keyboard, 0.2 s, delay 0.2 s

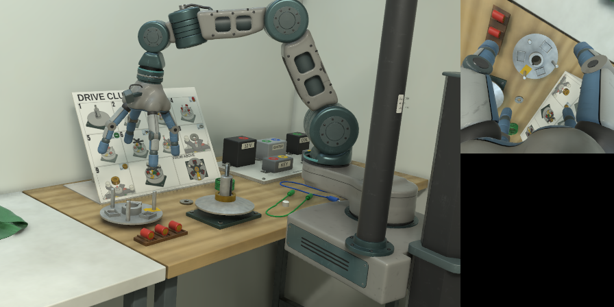R -188 322 1354, -10 99 3, -45 -7 89, 160, tips 0 -92 158, 88 0 158, 0 89 158, -89 0 158. Base. Camera 1315, 2 23 97, 100 -7 0

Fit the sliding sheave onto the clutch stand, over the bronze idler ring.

> a1 f19 q1
